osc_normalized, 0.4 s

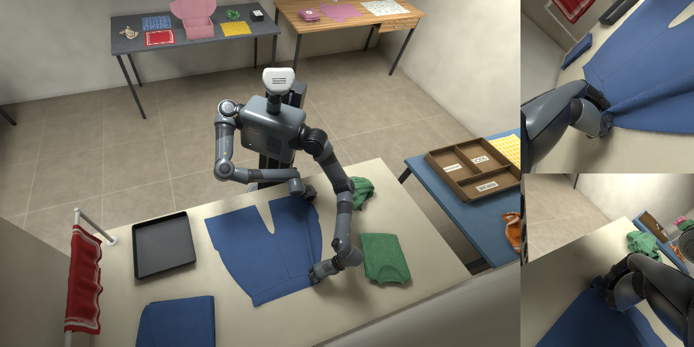R 125 264 18, -1 -1 -100, -78 63 1, 0, tips 16 44 120, 25 59 123, 6 62 124, -14 59 121. L 491 449 17, 1 -1 -100, -68 73 -1, 2, tips 19 -45 119, 25 -62 124, 6 -63 123, -14 -61 121. Base. Camera 923 305 1252, -55 -22 -81, -42 91 4

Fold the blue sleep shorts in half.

[0.019, -0.015, 0.001, 0.000, 0.000, 0.000, 1.00, -0.001, 0.017, -0.012, 0.000, -0.015, -0.007, 0.000, -0.015, -0.005, 0.002, -0.013, 0.001, 0.016, -0.020, 0.004, 0.000, 0.000, 0.000, 1.00, 0.004, -0.013, -0.006, 0.000, 0.015, -0.007, 0.000, 0.007, -0.001, 0.001, 0.010, 0.000, 0.000, 0.000, 0.000]
